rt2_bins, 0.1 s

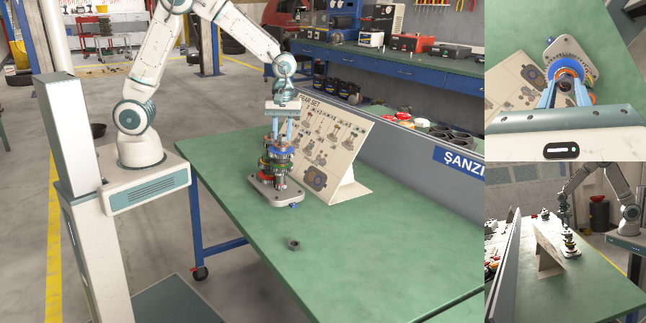R 402 -320 222, 0 0 -100, -62 78 0, 31. Base. Camera -400 -1052 644, 59 68 -43, 75 -66 -2

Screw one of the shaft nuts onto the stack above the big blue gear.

0 128 129 125 128 128 128 208 128 128 128
